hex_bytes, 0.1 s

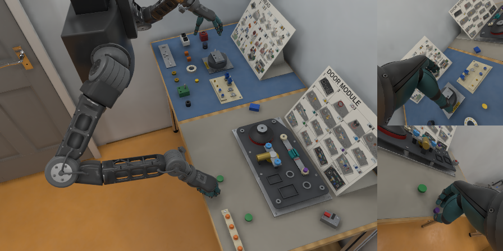R -13 1072 553, 0 100 0, 97 0 -24, 25, tips 15 27 124, 24 67 126, 7 67 126, -10 40 66. L 25 843 1268, 0 100 -1, -100 0 10, 96, tips 15 12 123, 21 -106 124, 4 -106 125, -13 -107 122. Base. Camera 1097, -6 77 64, 100 8 0

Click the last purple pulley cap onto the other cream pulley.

802800830800800800D69800800800800800800800800800800800800800800800800800800000800800800800800800800800800800800800800800800
